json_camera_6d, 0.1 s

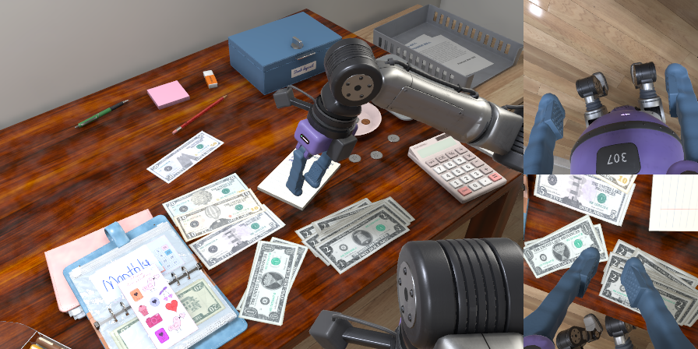R 68 10 864, -25 70 67, 76 -29 58, 24. L 134 228 489, 4 73 68, 14 -68 72, 100. Camera 725, -4 -73 -68
{"right": {"position": [0.068, 0.010, 0.864], "rotation": [-0.605, -0.655, 0.453, 0.756, -0.294, 0.585], "gripper": 0.024}, "left": {"position": [0.134, 0.228, 0.489], "rotation": [-0.989, -0.070, 0.127, 0.141, -0.680, 0.720], "gripper": 0.100}}

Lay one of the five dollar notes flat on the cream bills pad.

{"right": {"position": [0.018, 0.023, 0.867], "rotation": [-0.597, -0.640, 0.483, 0.784, -0.337, 0.521], "gripper": 0.024}, "left": {"position": [0.135, 0.228, 0.488], "rotation": [-0.989, -0.070, 0.128, 0.141, -0.680, 0.720], "gripper": 0.100}}
